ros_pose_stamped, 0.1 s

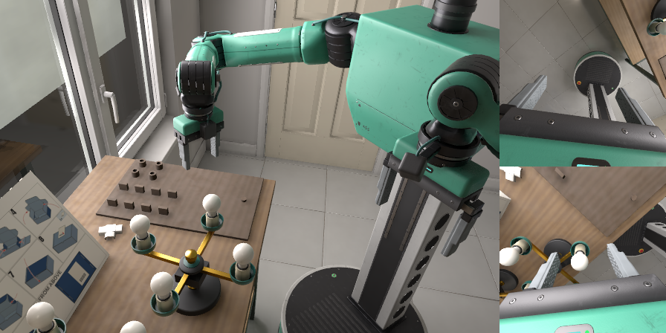R 516 -244 285, 0 1 -100, -99 -16 0, 75. L 411 252 443, 0 0 -100, 0 -100 0, 110. Base. Camera 850 454 840, -45 -66 -60, -84 54 4
right_pose: {position: {x: 0.5156, y: -0.2442, z: 0.2847}, orientation: {x: -0.760, y: 0.650, z: 0.003, w: 0.003}}
right_gripper: {position: 0.0755}
left_pose: {position: {x: 0.4107, y: 0.2525, z: 0.4432}, orientation: {x: -1.000, y: 0.000, z: 0.001, w: 0.000}}
left_gripper: {position: 0.1100}
base: {forward: 0.0000, left: 0.0000, turn_left: 0.000}

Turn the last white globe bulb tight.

right_pose: {position: {x: 0.5142, y: -0.2541, z: 0.2856}, orientation: {x: -0.770, y: 0.638, z: 0.004, w: 0.003}}
left_pose: {position: {x: 0.4109, y: 0.2526, z: 0.4430}, orientation: {x: -1.000, y: 0.000, z: 0.001, w: 0.000}}
base: {forward: -0.0001, left: -0.0001, turn_left: 0.000}
